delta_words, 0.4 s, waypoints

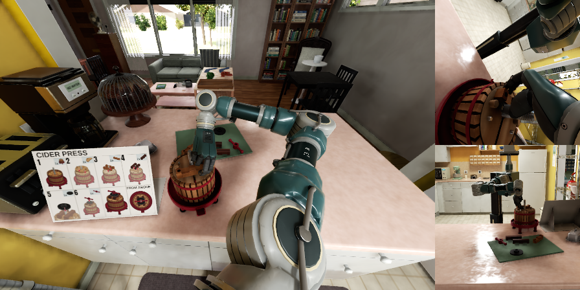R -56 400 331, -33 93 -13, 27 -4 -96, 27, tips 14 25 124, 24 66 125, 7 66 125, -10 43 56, -22 42 51. Base. Head -61 41. Camera 589, 0 66 75, 100 0 0

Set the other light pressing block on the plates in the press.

R up 27 open 3t500500500i500502500m500502500r500498506l501497504 B501500500
